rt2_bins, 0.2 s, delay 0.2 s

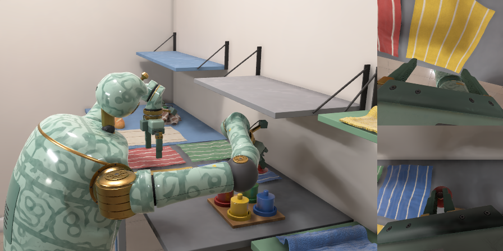R 722 1 888, 62 20 -76, 27 -96 -3, 15. L 400 210 913, 0 0 -100, 0 -100 0, 110. Base. Camera -66 -1205 1408, 38 89 -26, 92 -39 1

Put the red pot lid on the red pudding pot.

0 105 124 130 126 127 128 229 128 128 128 128 128 128 0 128 128 128
